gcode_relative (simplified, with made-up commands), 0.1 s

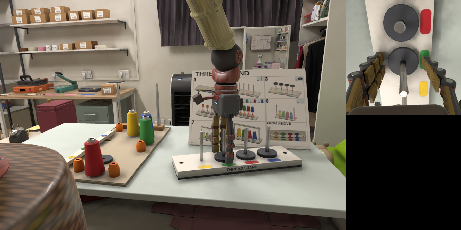R 528 -373 847, 0 1 -100, -95 -31 0, 72. Base. Camera -169 -351 1142, 95 18 -25, 17 -98 -3

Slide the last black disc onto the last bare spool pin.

G91 G1 X0.2 Y-0.2 Z8.8
